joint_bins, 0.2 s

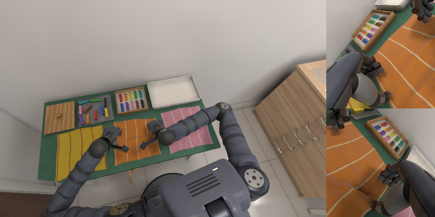R joints 77 16 -86 122 -138 98 -92, 423 41 40, 0 -1 -100, 98 20 0, 43, tips 15 18 124, 21 76 125, 4 76 125, -13 77 122, -27 78 110. L joints 26 60 -24 134 54 -79 29, 441 230 40, 0 0 -100, -93 38 0, 43, tips 15 -18 125, 21 -76 126, 4 -76 126, -13 -77 122, -28 -78 110. Torso joints 534. Base. Camera 110 106 924, 45 -16 -88, -28 -96 3

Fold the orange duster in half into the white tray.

128 128 128 128 128 128 128 124 128 127 128 128 130 128 128 130 128 128 130 128 128 130 128 128 128 128 128 128 128 128 123 128 129 128 128 127 128 128 127 128 128 127 128 128 127 128 128 128 128 128
